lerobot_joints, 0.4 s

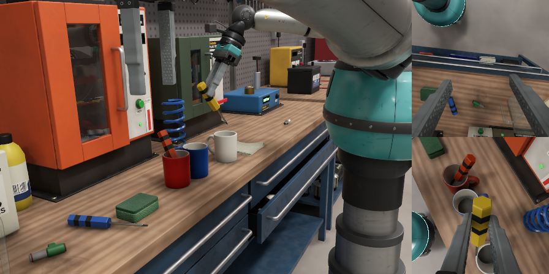R joints 103 84 -96 111 -76 67 -20, 413 -288 226, 37 36 -86, 71 -71 1, 22. L joints 127 71 -94 118 116 -110 51, 295 267 327, 0 0 -100, 0 100 0, 80. Torso joints 241. Camera 66 716 384, 32 -91 -26, -94 -33 -4
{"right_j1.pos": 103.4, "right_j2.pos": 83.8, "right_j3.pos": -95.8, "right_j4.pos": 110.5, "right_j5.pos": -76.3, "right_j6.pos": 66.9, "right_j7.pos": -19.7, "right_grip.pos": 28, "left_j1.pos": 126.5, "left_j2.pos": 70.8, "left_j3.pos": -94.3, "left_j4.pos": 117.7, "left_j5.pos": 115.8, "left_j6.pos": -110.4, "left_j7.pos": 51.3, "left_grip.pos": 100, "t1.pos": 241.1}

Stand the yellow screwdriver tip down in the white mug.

{"right_j1.pos": 99.9, "right_j2.pos": 95.3, "right_j3.pos": -96.7, "right_j4.pos": 108.0, "right_j5.pos": -66.9, "right_j6.pos": 55.1, "right_j7.pos": -34.9, "right_grip.pos": 0, "left_j1.pos": 126.6, "left_j2.pos": 70.8, "left_j3.pos": -94.3, "left_j4.pos": 117.8, "left_j5.pos": 115.8, "left_j6.pos": -110.4, "left_j7.pos": 51.3, "left_grip.pos": 100, "t1.pos": 241.1}
